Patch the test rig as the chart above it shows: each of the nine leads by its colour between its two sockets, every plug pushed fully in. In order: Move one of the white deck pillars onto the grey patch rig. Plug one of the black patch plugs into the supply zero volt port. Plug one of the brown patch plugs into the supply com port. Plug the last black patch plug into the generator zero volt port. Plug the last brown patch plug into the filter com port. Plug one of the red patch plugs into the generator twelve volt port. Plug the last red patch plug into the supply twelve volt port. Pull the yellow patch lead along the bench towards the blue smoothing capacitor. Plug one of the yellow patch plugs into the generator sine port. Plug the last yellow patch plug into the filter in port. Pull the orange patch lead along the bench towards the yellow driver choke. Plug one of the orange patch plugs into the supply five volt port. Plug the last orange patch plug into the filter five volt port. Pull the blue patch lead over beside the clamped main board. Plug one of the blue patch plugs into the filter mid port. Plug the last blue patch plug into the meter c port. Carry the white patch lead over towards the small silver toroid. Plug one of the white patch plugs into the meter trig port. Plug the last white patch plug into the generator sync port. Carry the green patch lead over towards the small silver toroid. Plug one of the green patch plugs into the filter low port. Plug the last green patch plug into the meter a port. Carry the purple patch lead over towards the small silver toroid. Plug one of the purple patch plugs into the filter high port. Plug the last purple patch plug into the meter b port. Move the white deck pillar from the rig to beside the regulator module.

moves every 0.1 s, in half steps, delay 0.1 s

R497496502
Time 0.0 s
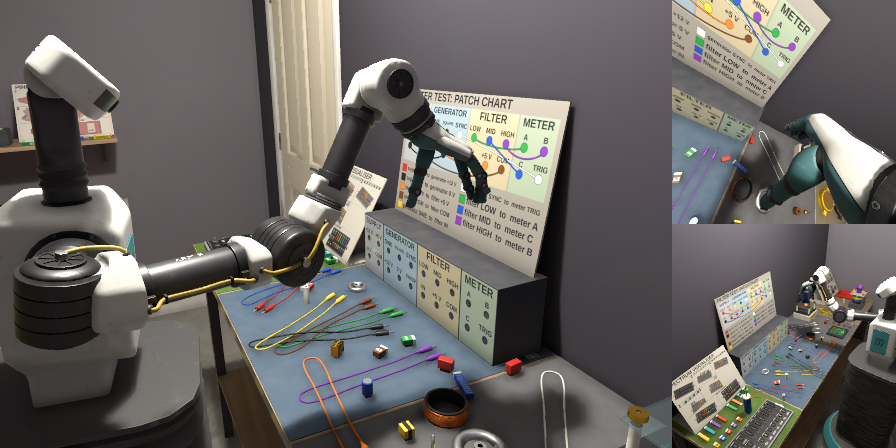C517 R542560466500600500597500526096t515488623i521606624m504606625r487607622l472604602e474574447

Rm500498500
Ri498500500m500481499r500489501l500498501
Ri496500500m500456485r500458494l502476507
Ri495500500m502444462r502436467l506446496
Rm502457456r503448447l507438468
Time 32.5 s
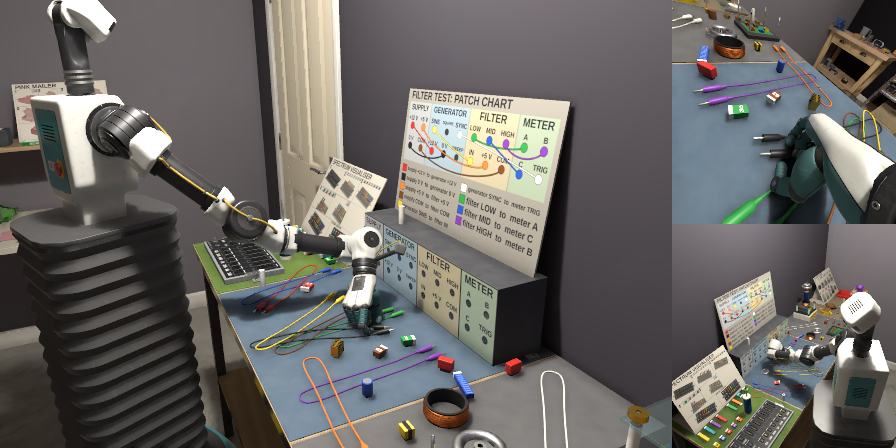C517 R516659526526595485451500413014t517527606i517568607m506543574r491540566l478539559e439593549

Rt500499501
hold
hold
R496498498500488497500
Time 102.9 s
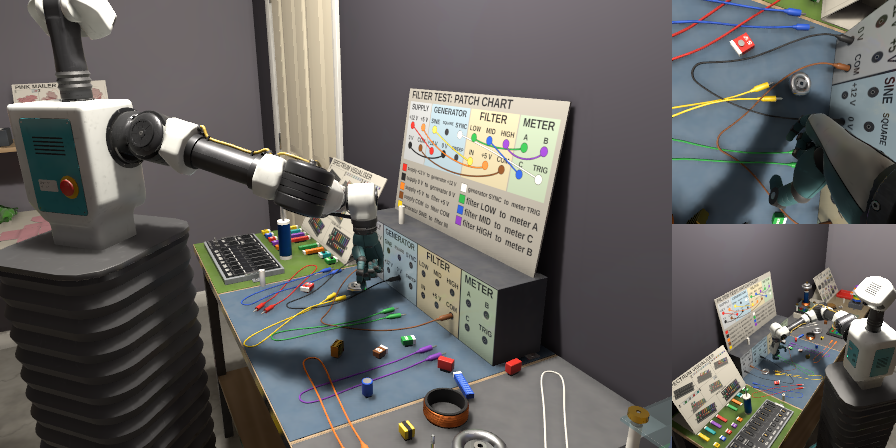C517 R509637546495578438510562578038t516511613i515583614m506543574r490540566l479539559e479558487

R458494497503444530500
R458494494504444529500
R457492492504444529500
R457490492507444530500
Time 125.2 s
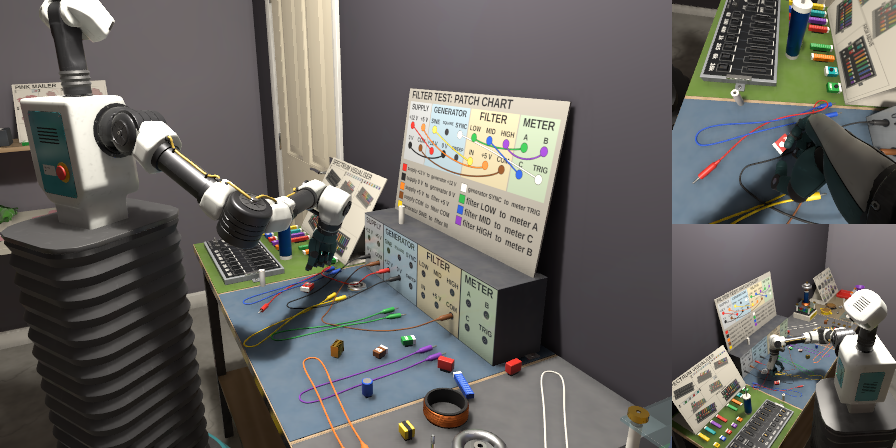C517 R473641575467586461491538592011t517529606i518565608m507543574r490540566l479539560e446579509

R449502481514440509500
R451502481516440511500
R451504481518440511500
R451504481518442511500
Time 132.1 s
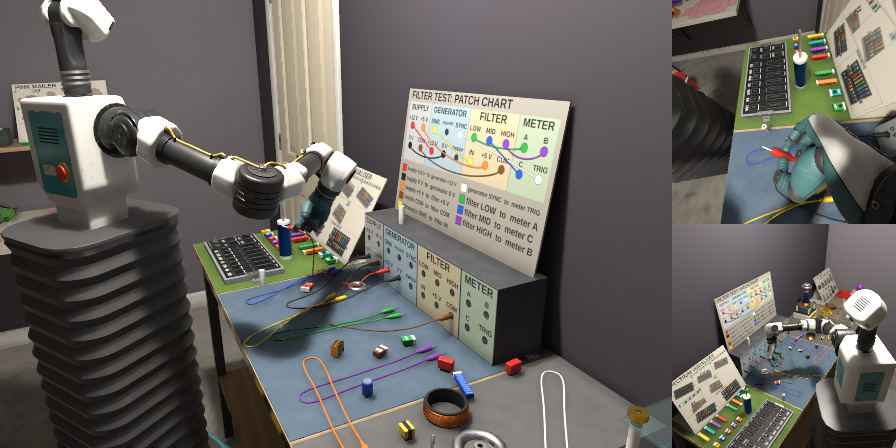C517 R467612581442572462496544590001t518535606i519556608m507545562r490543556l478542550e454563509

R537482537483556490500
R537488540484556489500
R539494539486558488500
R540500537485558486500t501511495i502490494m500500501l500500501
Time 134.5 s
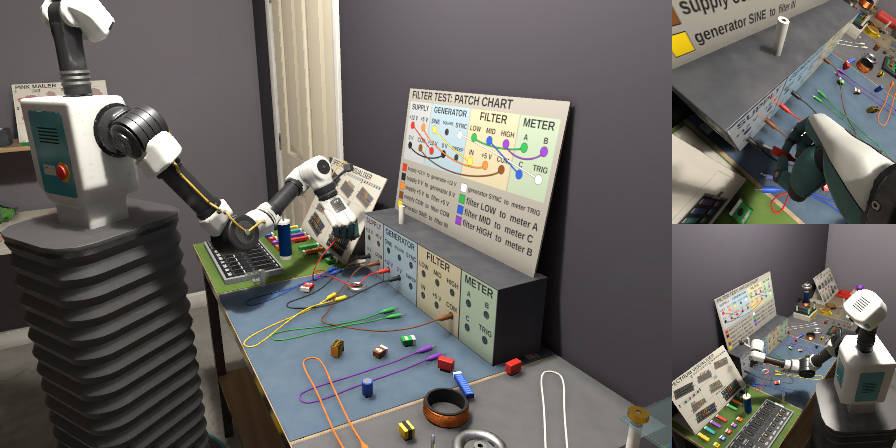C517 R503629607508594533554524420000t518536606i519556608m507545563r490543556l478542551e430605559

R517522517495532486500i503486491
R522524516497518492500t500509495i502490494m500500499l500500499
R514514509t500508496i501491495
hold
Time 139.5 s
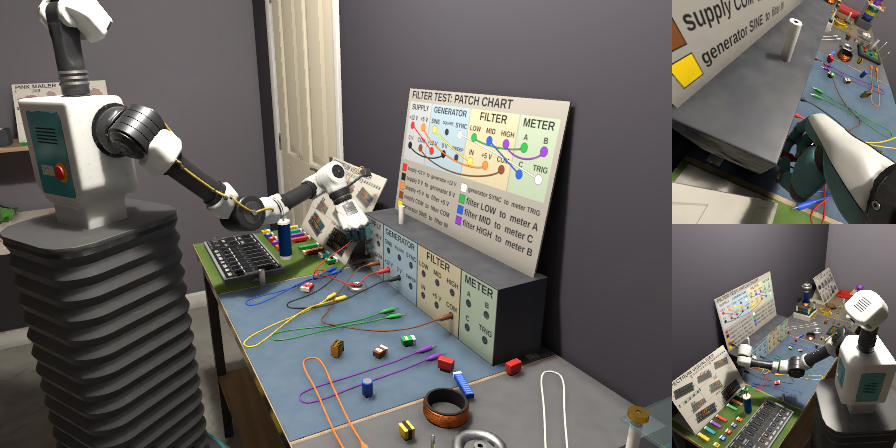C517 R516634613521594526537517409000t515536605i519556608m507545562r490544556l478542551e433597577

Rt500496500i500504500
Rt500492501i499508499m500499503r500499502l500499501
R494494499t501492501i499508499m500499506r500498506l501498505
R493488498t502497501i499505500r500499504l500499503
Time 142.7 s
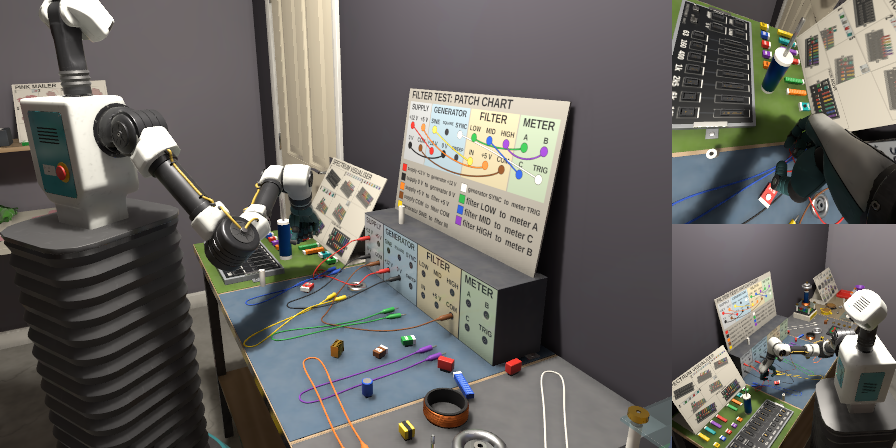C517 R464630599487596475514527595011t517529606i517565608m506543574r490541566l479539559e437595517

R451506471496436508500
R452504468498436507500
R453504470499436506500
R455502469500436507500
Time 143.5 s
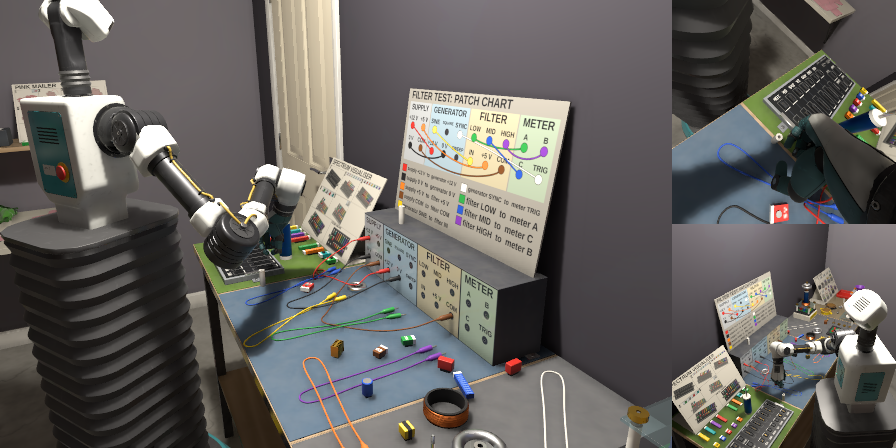C517 R447633586504595470433525569011t517529606i517565608m506543574r490541566l479539559e437592513

R461500471507436510500
R464498475508438511500
R465498476508444511500
R473498483507456510500
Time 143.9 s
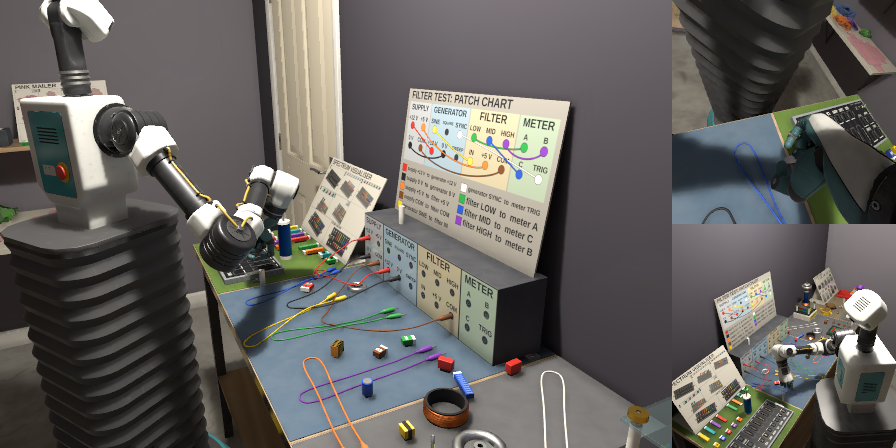C517 R440633581510597479408517535011t517529606i517565608m506543574r490541566l479539559e435593512

R479498488505468506500
R488498494502482503500
hold
hold
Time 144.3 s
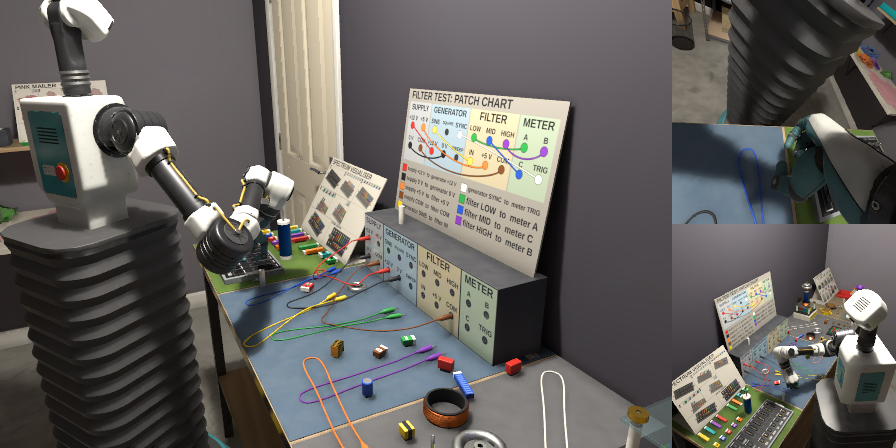C517 R435633578509598485401511512011t517529606i517565608m506543574r490541566l479539559e434594512

hold
hold
hold
R499498506
hold
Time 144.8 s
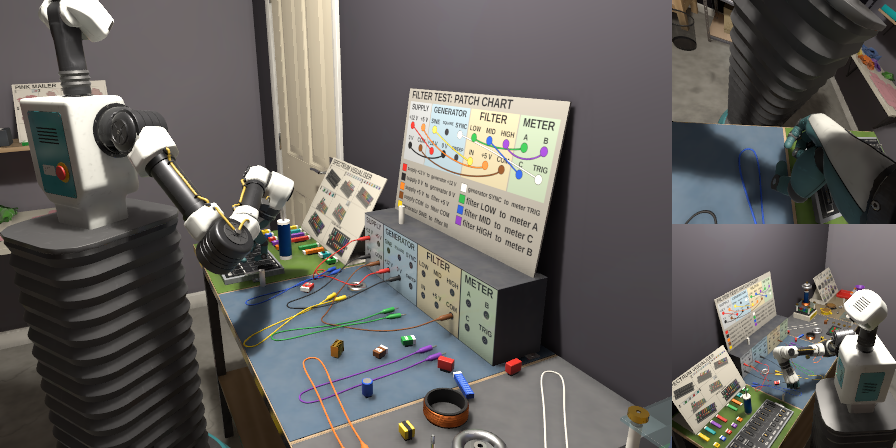C517 R435633578509598485401511511011t517529606i517565608m506543574r490541566l479539559e434594512

hold
hold
hold
B498496494
B495488485
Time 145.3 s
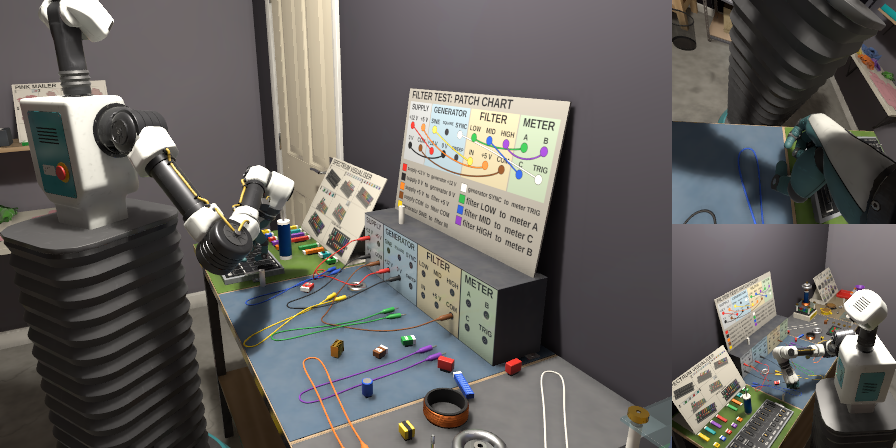C517 R436633578509598485401511512011t517529606i517565608m506543574r490541566l479539559e433595512

B492479475
R502500493 B489472467
B487468460
B486465456
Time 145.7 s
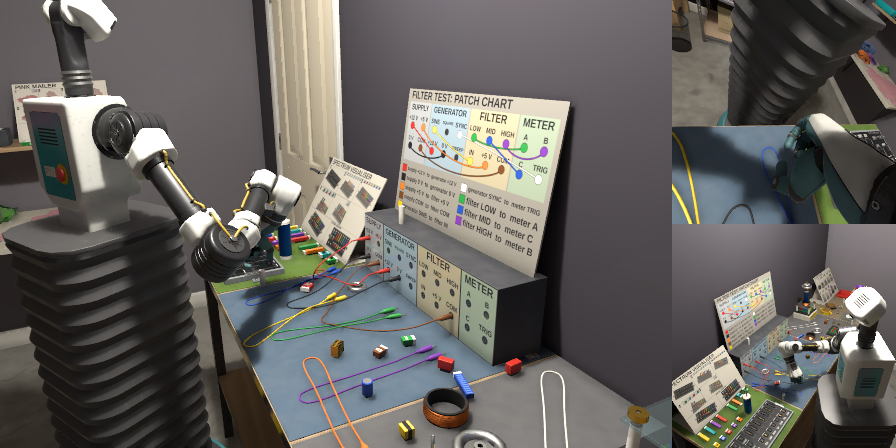C517 R442634563508598484403511519011t517529606i517565608m506543574r490541566l479539559e435595499

B485465456
B486467459
B488471464
B491477471
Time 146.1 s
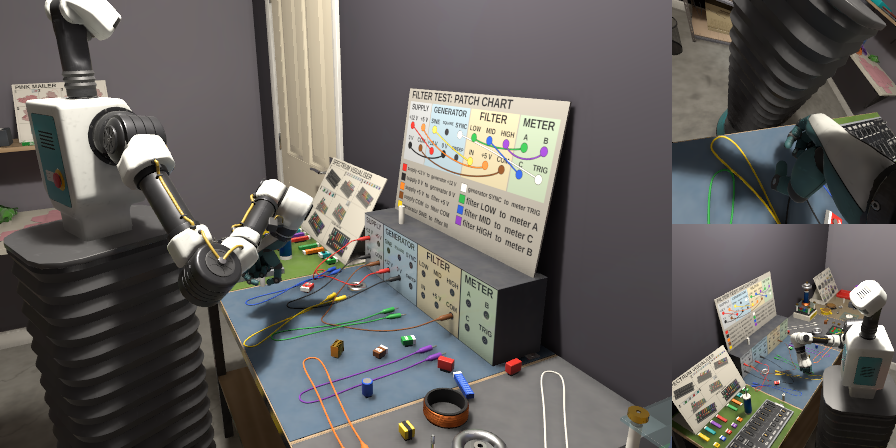C517 R449634537506598484406511531011t517529606i517565608m506543574r490541566l479539559e434595476

B494485481
hold
hold
hold
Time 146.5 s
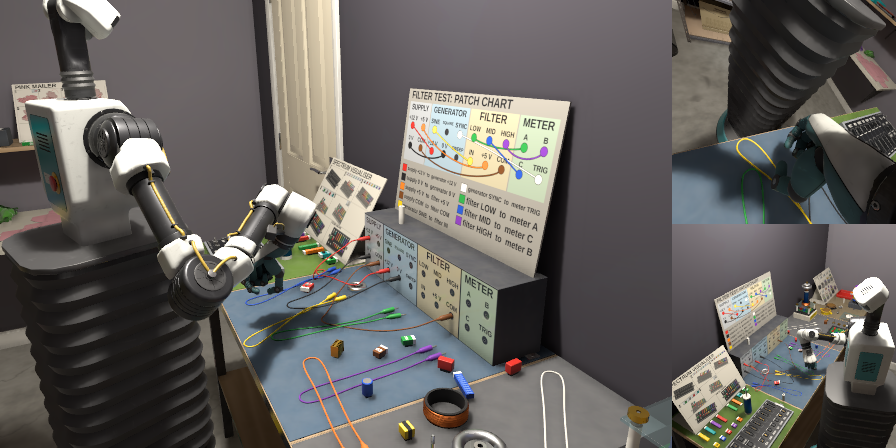C517 R451633528505598483407511536011t517529606i517565608m506543574r490541566l479539559e432596465

hold
hold
hold
hold
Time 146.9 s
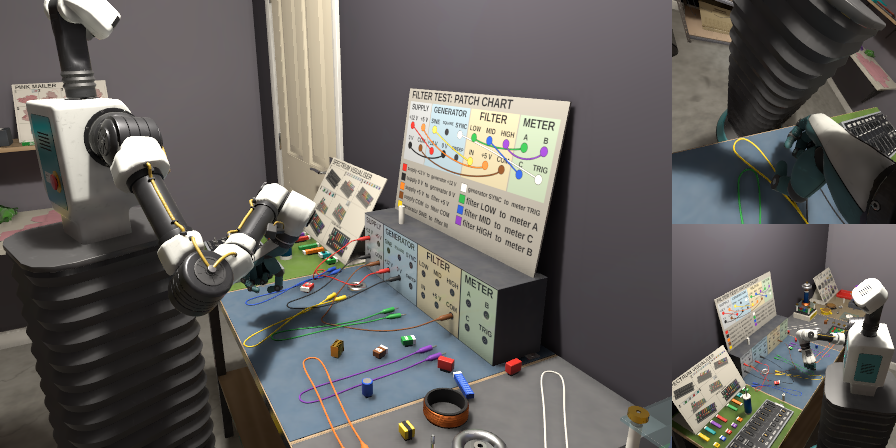C517 R451634529505598483407511535011t517529606i517565608m506543574r490541566l479539559e432595465

hold
hold
hold
hold
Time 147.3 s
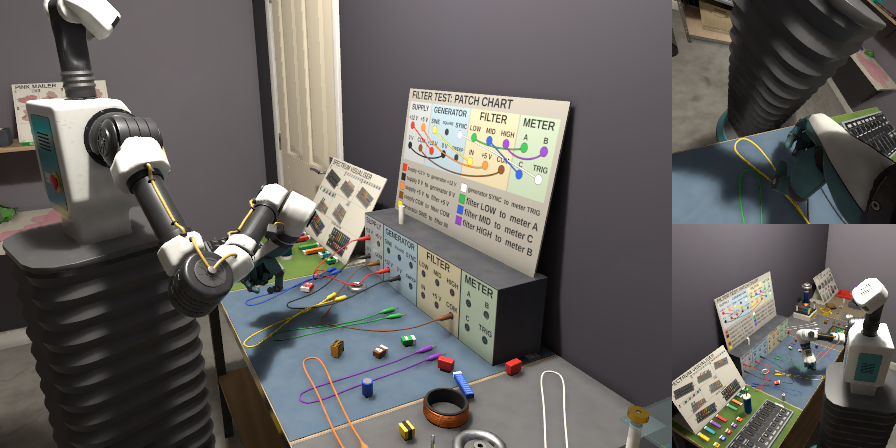C517 R451633529505598483407511535011t517529606i517565608m506543574r490541566l479539559e432595465

R496504501500506503500
R494512499499514506500
R490522497497522510500
R489530498496526511500
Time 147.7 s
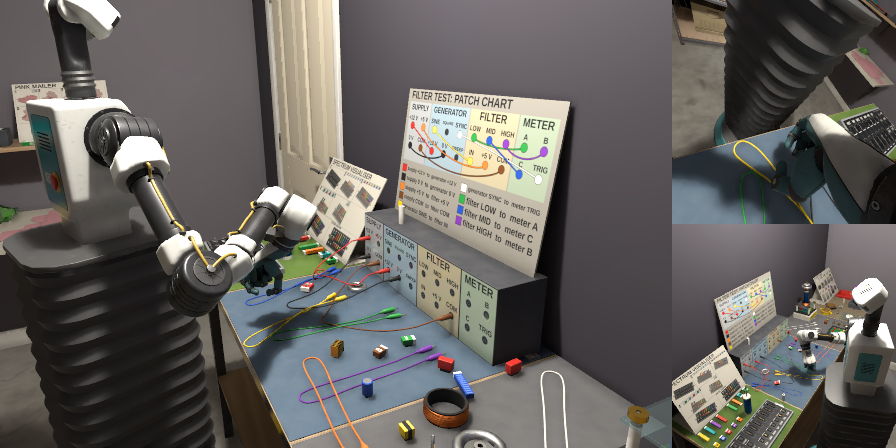C517 R450635528502598482409509541011t517529606i517565608m506543574r490541566l479539559e432594464

R486534498497528512500
R486532498497528512500
R486528495497528512500
R488524497497526510500
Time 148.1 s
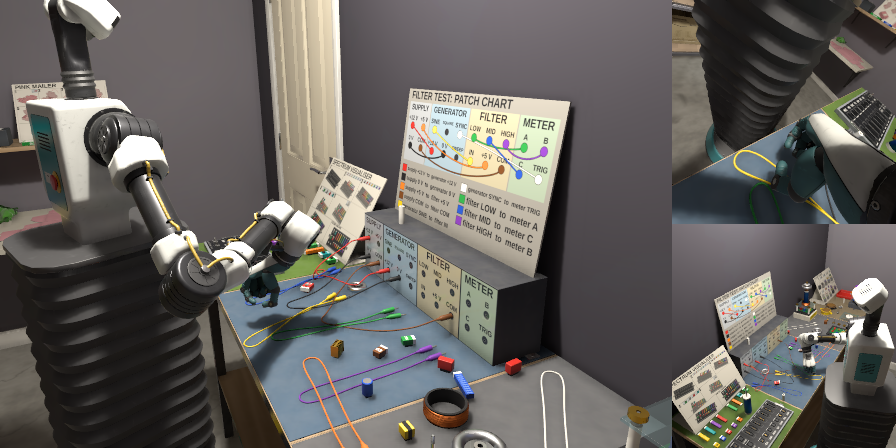C517 R447642527490598480418503557011t517529606i517565608m506543574r490541566l479539559e430593461

R492526499498520507500
R494530499499512506500
R497522502
hold
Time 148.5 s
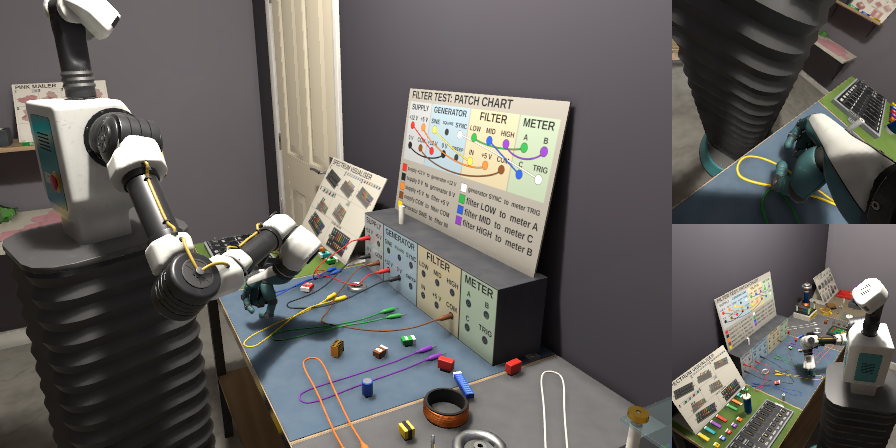C517 R445648526482597481426500567011t517529606i517565608m506543574r490541566l479539559e428593459

hold
hold
R485522486499496498500
R474546475499494498500
R474552475500494500500
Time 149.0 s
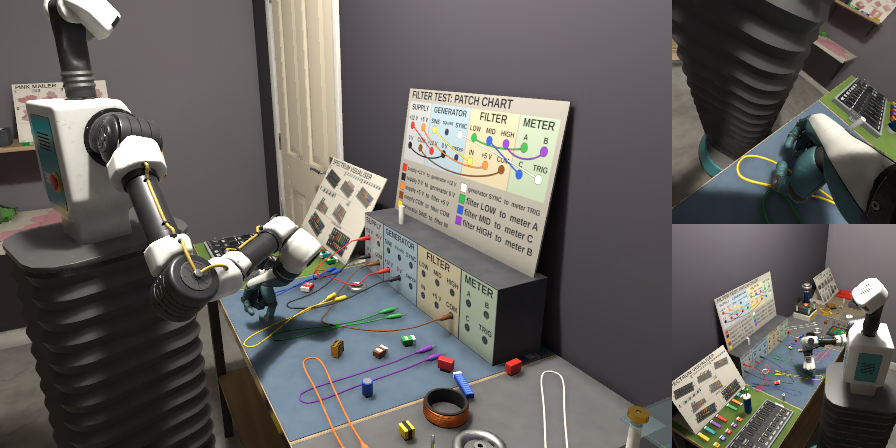C517 R445650526483597481425500566011t517529606i517565608m506543574r490541566l479539559e426594460

R485536486
R494526495
R498518501
hold
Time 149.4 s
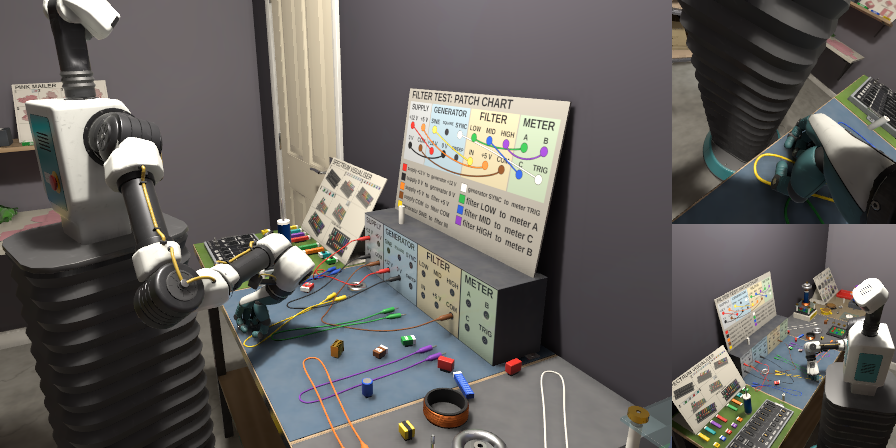C517 R441658522483597480423500564011t517529606i517565608m506543574r490541566l479539559e419598460

R500502503
hold
hold
Rt499505501i500495501
hold
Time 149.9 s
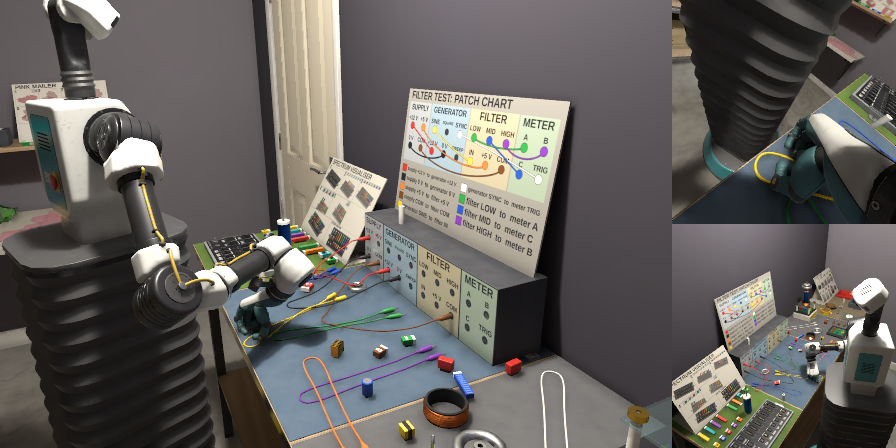C517 R441659522484597480423500564011t518529606i518565607m506543574r490541566l479539559e418599461

hold
R500500503i501495500
Rt500502500i501495500
Rt500498500i501495500
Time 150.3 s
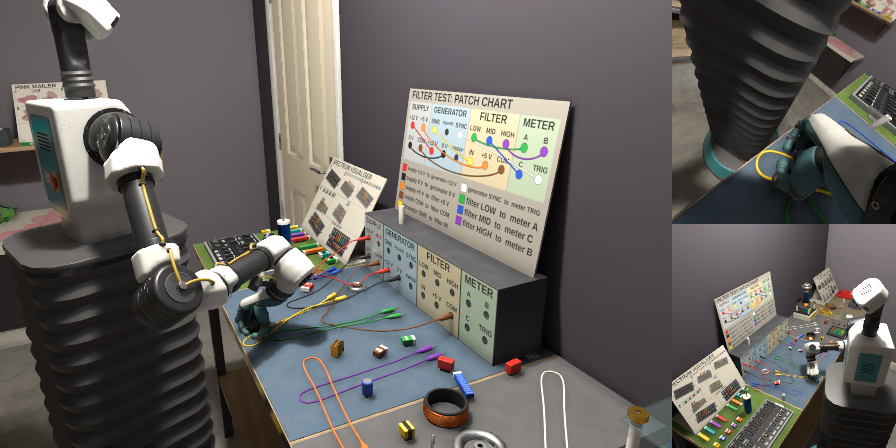C517 R441659522484597480423500564004t518533607i518560608m506543574r490541566l479539559e419599461

Rt500496500i501495500
Ri500495500
R500500500i500495500
R500502500i500495499
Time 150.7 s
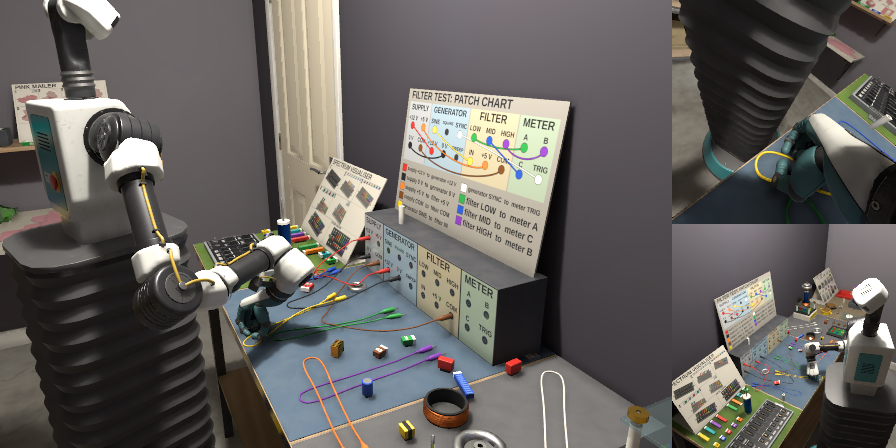C517 R441659522484597480423500564003t518531606i519553608m506543574r490541566l479539559e418599461

Ri501496499
Ri501496499
Rt500502500i500499499m500500499
Rt500503500i500498499m500500497r500500497l500500498
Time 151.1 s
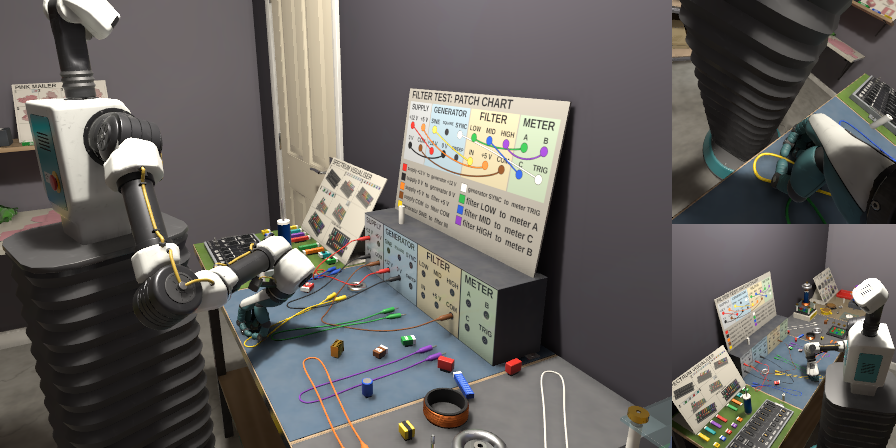C517 R441659522484597480423500564000t518531605i520549607m506543574r490541566l479539559e418599461

Rt500503500
Rt499503500m500500497l501500497
Rt499503500i500498499m500500497r500500497
Rm500500497l501501498
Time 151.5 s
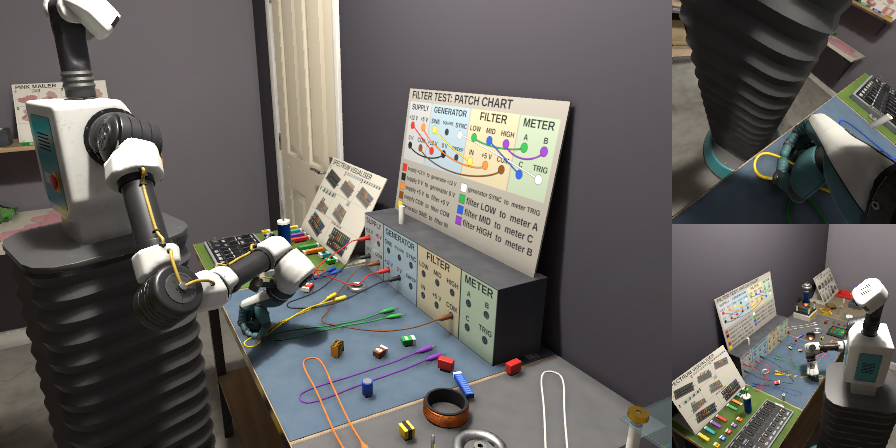C517 R441660522484597480423500564000t518534605i520548606m506543571r490541563l479539557e418599461

Ri501497499m500500497r500500497l500501498
Rt500502499m500500497r500501498
Ri501496498m500501498l500501498
Rr499501499
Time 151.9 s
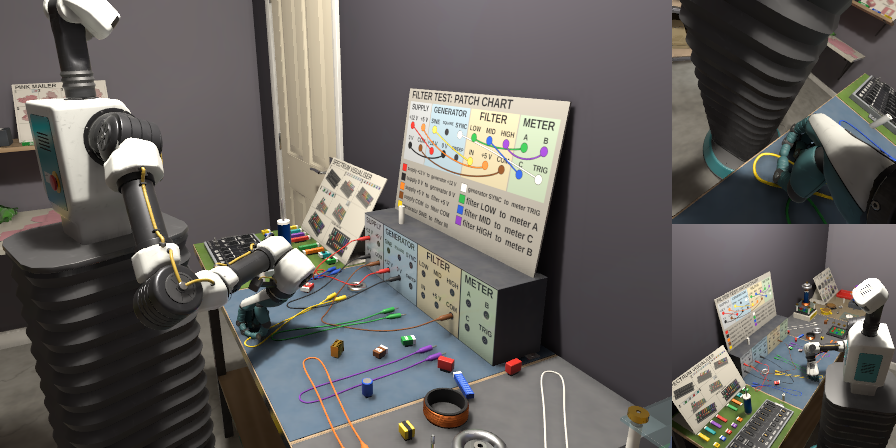C517 R441659522484597480423500564000t518535606i521548607m506544567r490541560l479540555e418599461

hold
Rt499503500
hold
hold
hold
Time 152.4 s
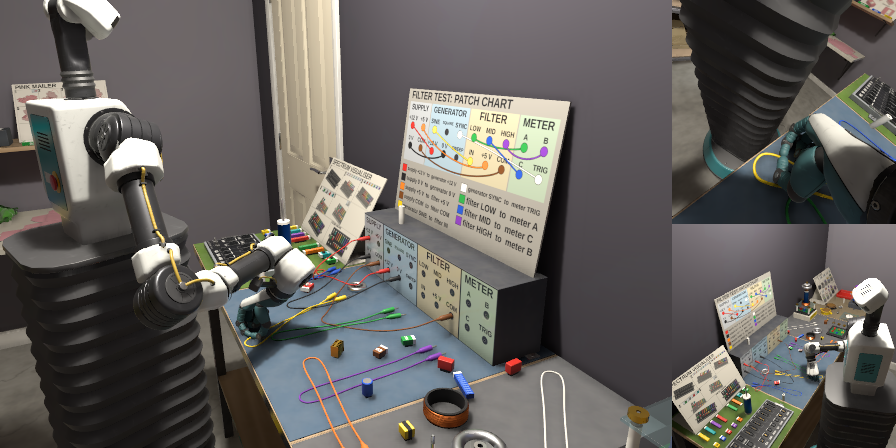C517 R441659522484597480423500564000t518535606i521548607m506544566r490542559l479541553e418599461

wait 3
R498490504498502501500
R496480505497504502500
R496464508495506504500
R496452511495508504500l500499501
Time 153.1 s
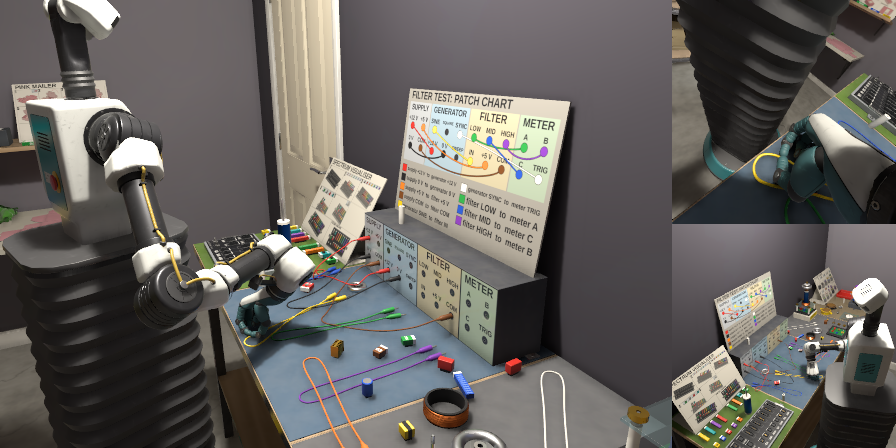C517 R441658522483596480424500565000t518535606i521548608m506544566r490542559l479541553e419598460

R494438515496508505500m500499501
R491428519496506505500r500500501
R489416523494506505500
R486406525494504505500m500500501
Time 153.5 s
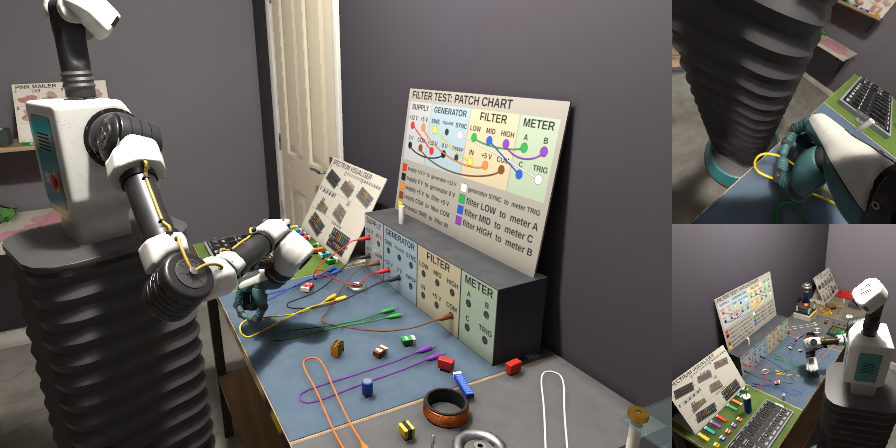C517 R440647524479595478427500569000t518535606i521548608m506544567r490542560l478540554e426591456

R484400529495504506500
R484400529496504511500
R485400531495504514500
R485400531496504518500m500500499r500500499
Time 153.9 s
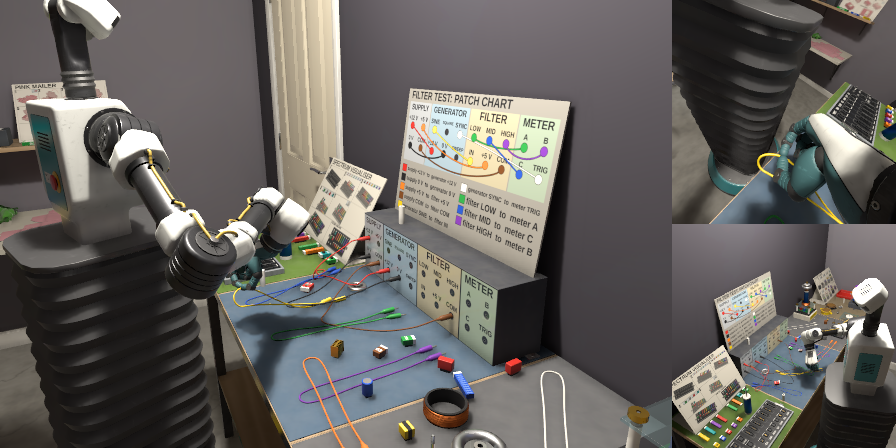C517 R437628529475593475429500571000t518535606i521548608m506544568r490542560l478540555e439578453

R488402531496506518500
R493400530496506518500l501501499
R494400529496508515500m500500499
R497400527498508511500
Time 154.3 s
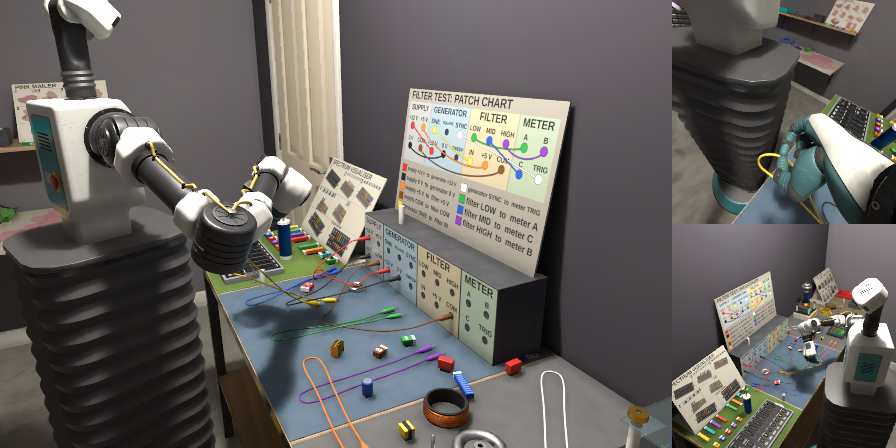C517 R434608535464589473432495573000t518535606i521548608m506544567r490541560l478540554e448569456

R504404515496504505500
R513418498493498500500
R525462469485488494500
R534508442483478490500
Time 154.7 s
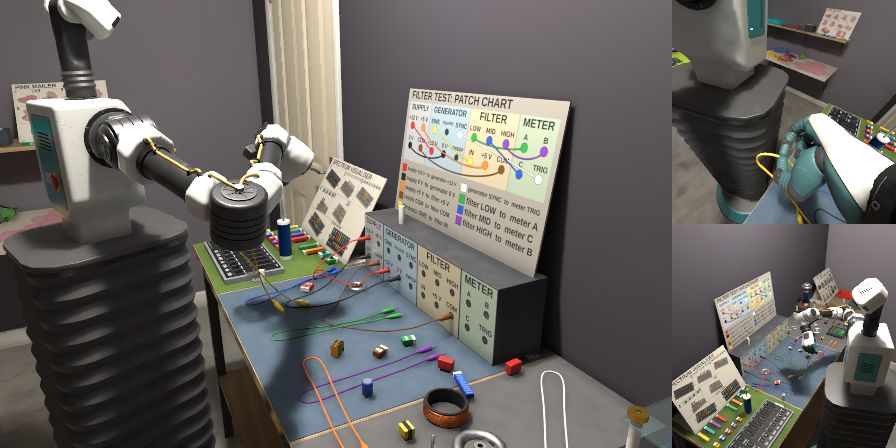C517 R435590537460587471434495575000t518535606i521548608m506544567r490542559l479541554e454559458

R535544429482474493500
R535558429484474499500
R530566433488478504500
R528568434490482507500
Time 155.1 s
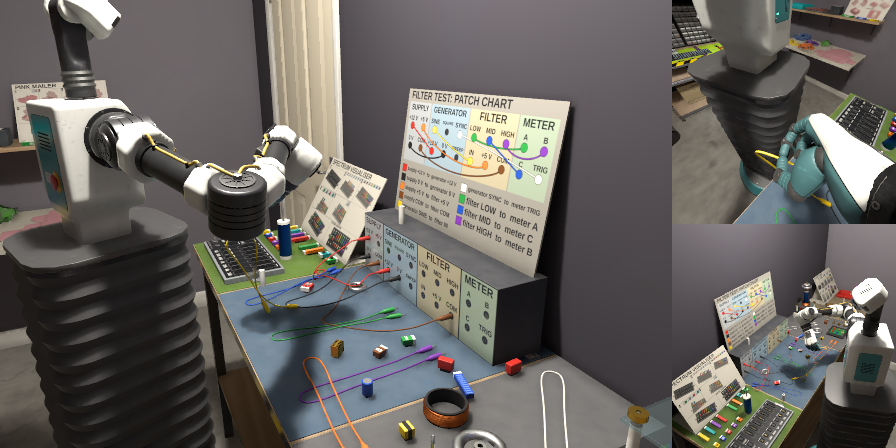C517 R442596523469585456423505564000t518535607i521548608m506544567r490542559l479541554e454556456

R528568434494484509500
R528570437498488511500
R528570437504492512500
R527570435507494512500
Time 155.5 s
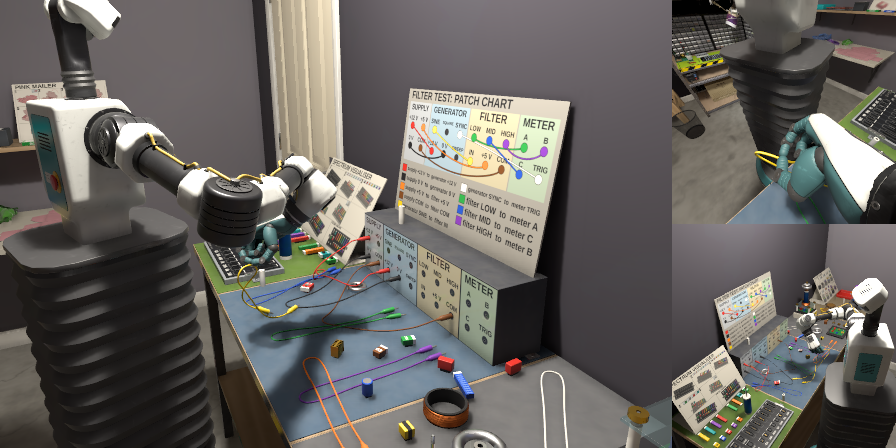C517 R448610509469581450417502555000t518535607i521548608m506544567r490542559l479541554e451558453

R527572435509496508500
R524574438514498505500
R524572438514498499500
R522572439516498495500
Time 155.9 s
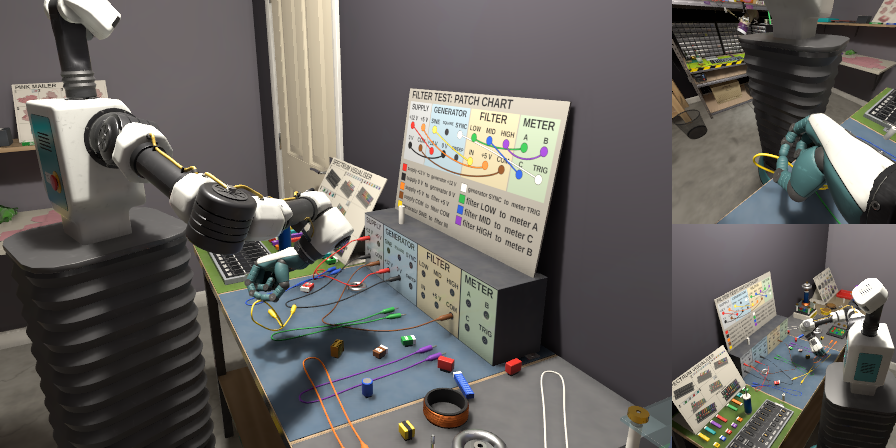C517 R453625497464581454416492553000t518535607i521548608m506544567r490542559l479541554e448559451

R523574441516498488500
R522576442518496484500
R522574446517496480500
R520570453516496478500
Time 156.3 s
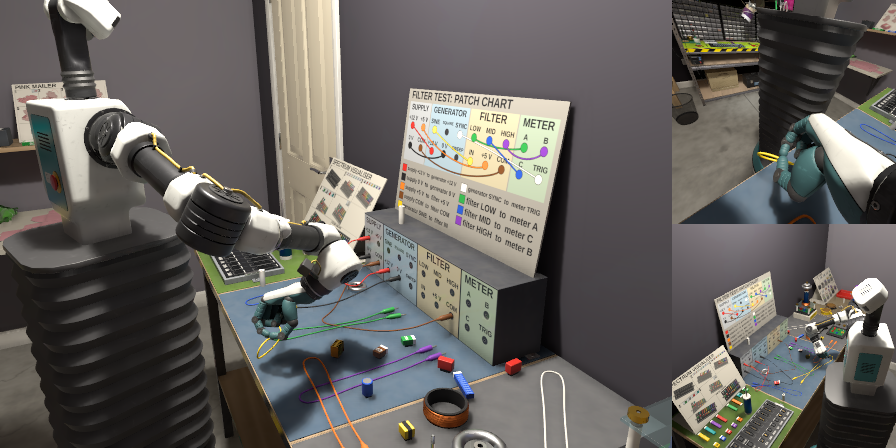C517 R458640484469588464414491551000t518535607i521548608m506544567r490542559l479541554e445559449

R516562461512496479500
R511552467509498481500
R504538475506500488500
R501526482502500493500
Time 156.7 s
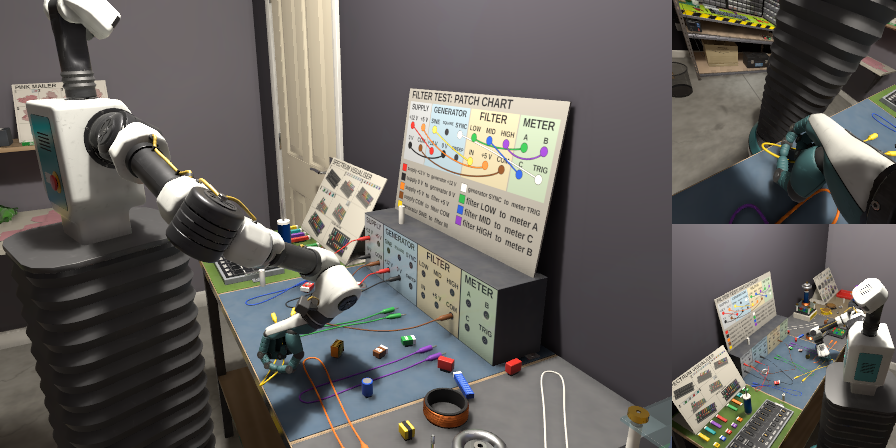C517 R462654476482594472413498549000t518535607i521548608m506544567r490542559l479541554e442561447

R497512492500500497500
Rm500500501l500499501
Rr500500501
R500496503
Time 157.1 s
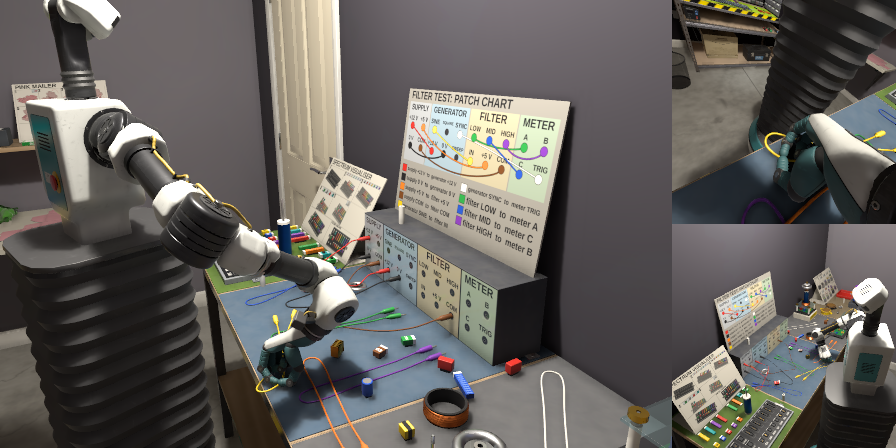C517 R462658473485595473413500549000t518535607i521548608m506544567r490542559l479541554e441562446

hold
hold
hold
Rt499502499i499498498m500500501r500500501l501500501
Rt499498499i499505499m500500503r500500502l501500502
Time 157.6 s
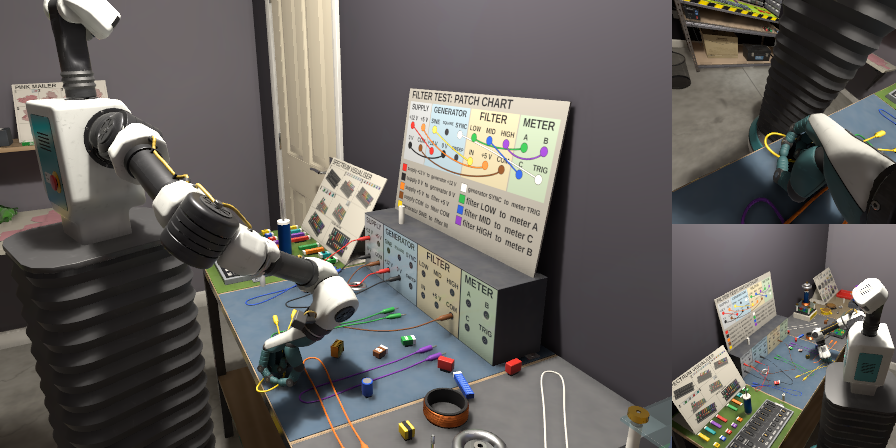C517 R462658473485595473413500549000t518535607i521548608m506544567r490542560l478540555e440563446

Rt499494501i498514500m500500506r500499505l500500502
Rt500493501i498516501
Rt500495501i498512501m500499503r500499503l500500502
Rm500500502r500500502
